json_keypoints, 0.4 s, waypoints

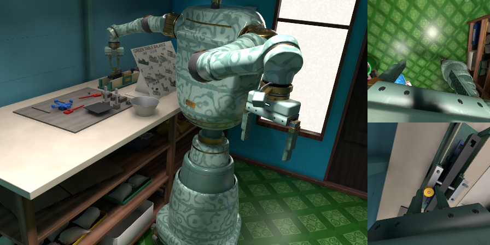R 60 -816 106, 0 0 -100, -87 49 0, 31. L 410 554 269, 0 0 -100, 0 -100 0, 110. Base. Camera 1013 939 603, -61 -69 -39, -77 64 7
{"right": {"points": [60.0, -815.8, 225.9, 82.2, -828.1, 105.9, 37.9, -803.4, 105.9]}, "left": {"points": [410.3, 554.3, 389.5, 410.2, 489.3, 269.4, 410.2, 619.3, 269.5]}, "base": [0.0, 0.0, 0.000]}

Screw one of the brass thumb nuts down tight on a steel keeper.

{"right": {"points": [60.1, -816.2, 225.9, 78.4, -823.6, 105.9, 41.7, -808.5, 105.9]}, "left": {"points": [410.5, 554.3, 389.3, 410.4, 489.3, 269.3, 410.4, 619.3, 269.4]}}
